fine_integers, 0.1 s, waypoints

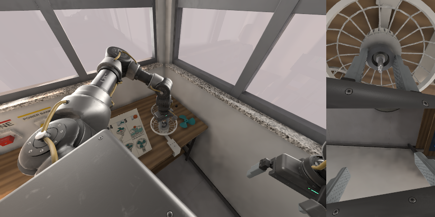R 356 -152 336, 0 0 -100, 0 100 0, 110. L 462 334 120, 0 0 -100, -95 32 0, 43. Base. Head 40 45. Camera 113 52 709, 55 45 -70, 64 -77 0
35574,-15243,33631,23,31405,18,11000,46201,33444,12024,-18304,25491,-57,4272,0,0,0,6909,7794

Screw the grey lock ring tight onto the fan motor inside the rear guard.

35625,-15178,33591,21,31406,17,11000,46115,33467,11853,-15089,27540,83,3688,5,0,-1,6819,7817
